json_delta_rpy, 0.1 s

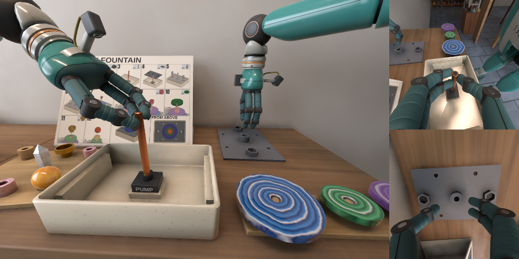R 613 -238 75, 1 0 -100, -98 21 -1, 54, tips 0 -36 145, 12 35 146, -12 35 146. L 429 44 144, -31 -72 -62, -92 39 0, 3, tips 0 12 145, 12 -9 146, -12 -7 145. Base. Head -9 21. Camera 195 -14 209, 93 -14 -35, -15 -99 0

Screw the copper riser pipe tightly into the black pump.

{"left": {"position": {"x": 0.4, "y": 0.0, "z": 0.0}, "rotation": {"roll": 0.1, "pitch": 0.0, "yaw": -4.9}, "grip": 0.00}}
